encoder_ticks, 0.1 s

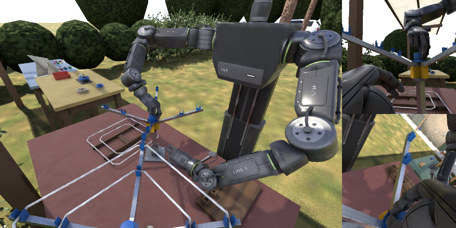R joints 96 63 -123 105 128 -56 -90, 393 -240 247, -2 0 -100, -34 94 1, 6, tips 19 32 102, 19 45 103, 6 57 105, -9 35 47, -18 35 43. L joints 56 22 -108 66 17 45 79, 421 -67 161, -41 -74 -53, -53 67 -53, 40, tips 12 -13 105, 20 -66 105, 5 -65 105, -9 -34 55, -18 -33 50. Torso joints 839. Base. Camera 774 274 641, -59 -62 -52, -73 69 1
3135,2769,654,3237,3505,1406,1022,6,19,32,102,19,45,103,6,57,105,-9,35,47,-18,35,43,2686,2299,814,2797,2246,2560,2948,40,12,-13,105,20,-66,105,5,-65,105,-9,-34,55,-18,-33,50,839,0,0,2048

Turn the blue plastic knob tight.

3136,2807,647,3274,3473,1512,1157,0,15,39,99,18,44,102,5,47,102,-9,36,47,-18,35,43,2686,2297,814,2790,2247,2563,2950,40,13,-12,105,19,-66,105,5,-65,105,-9,-34,55,-18,-33,49,839,0,0,2048
